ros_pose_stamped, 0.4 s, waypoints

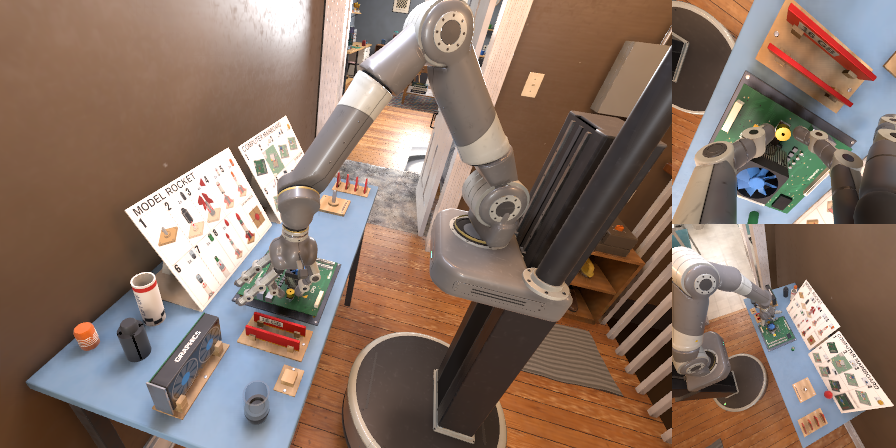R 490 204 61, 3 2 -100, 86 50 4, 24, tips 0 -24 176, 30 121 160, 0 23 178, -30 124 158. Base. Camera 284 764 672, 16 -82 -55, -96 -26 11
pose: {position: {x: 0.4900, y: 0.2040, z: 0.0614}, orientation: {x: 0.498, y: 0.867, z: 0.015, w: 0.010}}
gripper: {position: 0.0236}
thumb: {thumb_x: 0.0000, thumb_y: -0.0242, thumb_z: 0.1758}
index: {index_x: 0.0303, index_y: 0.1214, index_z: 0.1600}
middle: {middle_x: 0.0000, middle_y: 0.0226, middle_z: 0.1783}
ring: {ring_x: -0.0303, ring_y: 0.1238, ring_z: 0.1576}
base: {forward: 0.0000, left: 0.0000, turn_left: 0.000}

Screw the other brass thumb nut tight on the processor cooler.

pose: {position: {x: 0.4905, y: 0.2031, z: 0.0603}, orientation: {x: 0.502, y: 0.864, z: 0.021, w: 0.010}}
gripper: {position: 0.0029}
thumb: {thumb_x: 0.0000, thumb_y: -0.0202, thumb_z: 0.1758}
index: {index_x: 0.0303, index_y: 0.1250, index_z: 0.1572}
middle: {middle_x: 0.0000, middle_y: 0.0155, middle_z: 0.1784}
ring: {ring_x: -0.0303, ring_y: 0.1245, ring_z: 0.1570}
base: {forward: 0.0001, left: 0.0000, turn_left: 0.000}
